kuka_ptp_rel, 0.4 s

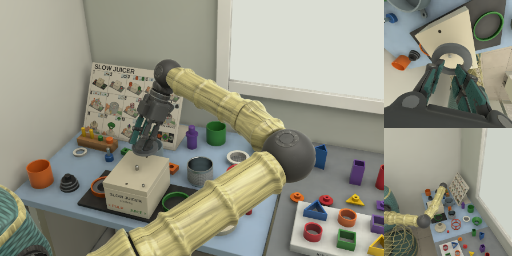R joints 111 43 80 103 -46 -88 -84, 646 -95 224, -37 30 -88, -62 -78 0, 31. Torso joints 503. Base. Camera -293 -594 926, 80 28 -53, 32 -95 -1

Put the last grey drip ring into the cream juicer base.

PTP_REL {A1 0.13, A2 10.53, A3 -2.68, A4 5.94, A5 -3.29, A6 3.12, A7 4.04}
GRIP(31.3)
